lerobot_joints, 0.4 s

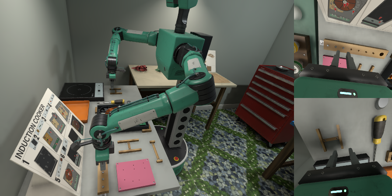R joints 89 33 -114 112 80 -68 -99, 494 -114 76, 0 0 -100, 0 100 0, 38. L joints 93 69 -119 76 98 -65 6, 571 606 77, -1 0 -100, 1 -100 0, 22. Torso joints 681. Base. Camera 561 1035 661, -27 -82 -50, -96 24 12
{"right_j1.pos": 89.4, "right_j2.pos": 32.5, "right_j3.pos": -113.9, "right_j4.pos": 111.6, "right_j5.pos": 79.7, "right_j6.pos": -67.7, "right_j7.pos": -98.9, "right_grip.pos": 35, "left_j1.pos": 93.4, "left_j2.pos": 69.0, "left_j3.pos": -119.0, "left_j4.pos": 76.5, "left_j5.pos": 97.8, "left_j6.pos": -65.3, "left_j7.pos": 6.0, "left_grip.pos": 20, "t1.pos": 681.4, "forward.pos": 0.0, "left.pos": 0.0, "turn_left.pos": 0.0}

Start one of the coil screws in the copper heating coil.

{"right_j1.pos": 89.4, "right_j2.pos": 32.5, "right_j3.pos": -113.9, "right_j4.pos": 111.5, "right_j5.pos": 79.8, "right_j6.pos": -67.7, "right_j7.pos": -98.9, "right_grip.pos": 35, "left_j1.pos": 91.0, "left_j2.pos": 68.0, "left_j3.pos": -118.8, "left_j4.pos": 75.2, "left_j5.pos": 98.0, "left_j6.pos": -63.2, "left_j7.pos": 5.8, "left_grip.pos": 20, "t1.pos": 681.4, "forward.pos": 0.1, "left.pos": -0.1, "turn_left.pos": 0.0}
